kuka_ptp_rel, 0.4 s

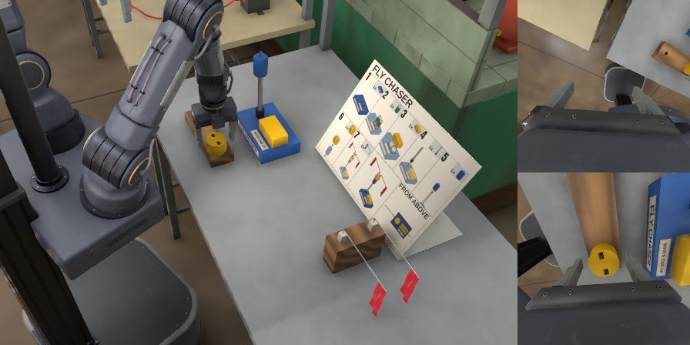R joints -16 39 -4 118 -33 32 -23, 389 -122 67, 0 0 -100, 90 -43 0, 80. L joints -6 4 -6 104 -21 73 7, 382 280 292, 0 0 -100, 0 -100 0, 110. Torso joints 497. Base. Camera -291 -984 1109, 48 49 -73, 72 -69 1

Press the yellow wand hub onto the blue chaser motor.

R: PTP_REL {A1 0.04, A2 2.04, A3 -0.91, A4 -0.02, A5 -0.95, A6 -2.18, A7 0.73}
